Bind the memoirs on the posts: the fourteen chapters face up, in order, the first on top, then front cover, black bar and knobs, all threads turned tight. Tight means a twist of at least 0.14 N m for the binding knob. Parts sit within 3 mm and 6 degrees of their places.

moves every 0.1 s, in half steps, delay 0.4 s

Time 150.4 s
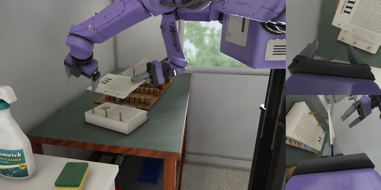C519 R488565476411523460483403481008e536497562 L443555456480576562586544475094e527482393

hold
hold
hold
hold
hold
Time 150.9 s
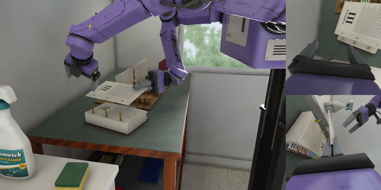C519 R490570474414516451490402485008e535503561 L443555456480576562586544475094e527482393

hold
R497514495499500503500
R492528488497500504500
R490542485
R490546485497500504500
R495542489
R497538495
R500536500
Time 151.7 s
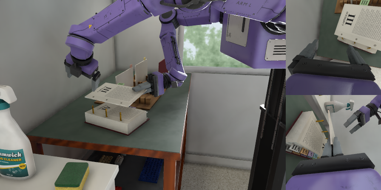C519 R489573472414514451492401486008e535504559 L443555456479576562586544475094e527482393

R501540502
R501542502502502499500
R500540500
R499532498
hold
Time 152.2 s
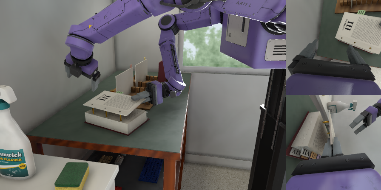C519 R488582471414512451493401487008e534512554 L443555456479576562586544475094e527482393

hold
hold
hold
hold
hold
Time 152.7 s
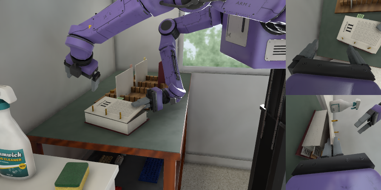C519 R488588471414512451493401487008e534517551 L443556456480576562586544475094e527482393

R500498500500498500510
R500498500500500500507
hold
R500500500
R509500504
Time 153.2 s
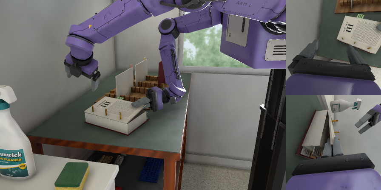C519 R488588471414514451492401486008e534516551 L443555456480576562586544475094e527482393

R525496514
R542490530502502499500
R554480545503506496500e518484549
R546468560507514487500e521466559
R524454571513526476500e521442565
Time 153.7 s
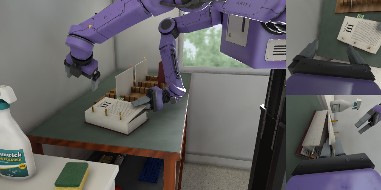C519 R488588471414514451492401486015e534516552 L443555456480576562586544475094e527482393

R497440580519536466500
R481430583522544458500
R476426590524548454500
R477428601523548453500
R484434615522548454500
